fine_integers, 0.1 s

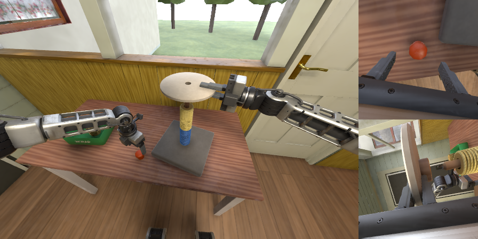R 498 -56 388, 36 93 -1, 0 -1 -100, 14. L 431 232 95, 0 0 -100, -48 -88 0, 85. Base. Head 3 44. Camera 122 5 601, 71 4 -70, 6 -100 0
49834,-5569,38780,-15577,2904,-2874,1392,43053,23201,9490,30398,-7839,-18,8542,0,0,0,606,7750

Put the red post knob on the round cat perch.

49835,-5569,38171,-15510,2889,-2883,0,43051,23202,8990,30396,-7843,-1,8542,0,0,-5,636,7732
